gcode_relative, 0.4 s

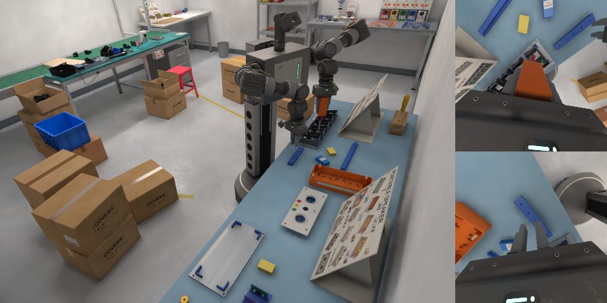R 448 -233 107, 0 0 -100, -100 3 0, 18. L 426 -29 238, 0 0 -100, -51 -86 0, 42. Base. Camera 1306 -1150 931, -70 42 -57, 55 83 -6

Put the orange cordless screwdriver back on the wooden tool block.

T2 G91 G1 X75.3 Y53.8 Z3.3 A-0.5 B0.2 C8.5 S31.8
